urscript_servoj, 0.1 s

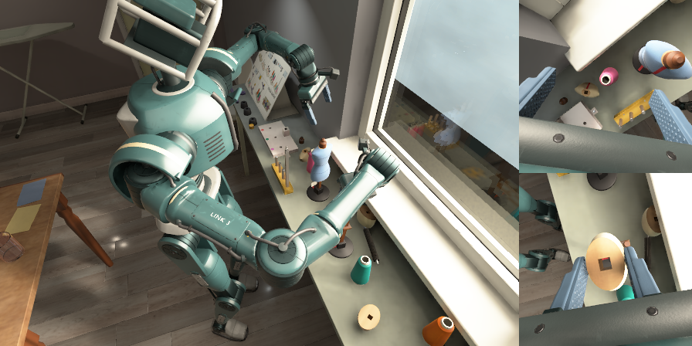R joints 81 24 -81 82 -77 79 -59, 482 -8 291, -17 41 -90, 91 41 2, 42. L joints 86 82 -79 136 -104 88 29, 374 322 335, 33 8 -94, -37 -91 -21, 108. Torso joints 486. Base. Camera 391 -597 941, -20 68 -71, 98 20 -8
servoj([1.4167, 0.4120, -1.4175, 1.4296, -1.3424, 1.3760, -1.0263]) # right
rq_move(157) # right
servoj([1.5053, 1.4313, -1.3813, 2.3653, -1.8096, 1.5318, 0.5145]) # left
rq_move(5) # left
set_torso([0.486])
set_base([0.000, 0.000, 0.0000])

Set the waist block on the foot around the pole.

servoj([1.3966, 0.4058, -1.4275, 1.4161, -1.3555, 1.3626, -1.0387]) # right
rq_move(180) # right
servoj([1.5043, 1.4287, -1.3821, 2.3601, -1.8097, 1.5309, 0.5123]) # left
set_base([0.000, 0.000, 0.0001])
